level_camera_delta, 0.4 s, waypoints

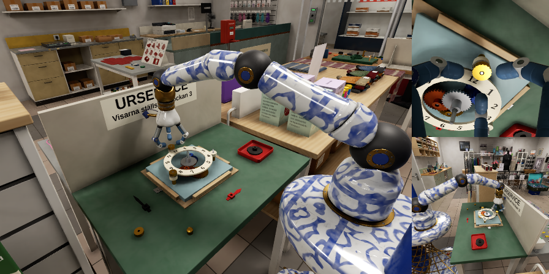R -148 463 771, 0 100 0, 72 0 69, 44, tips 0 -30 133, 26 14 133, -25 16 132. Base. Camera 549, -1 49 87, 100 2 0

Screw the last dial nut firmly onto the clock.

R486485408500430500501t500499500i500501500m499499500 B500500500
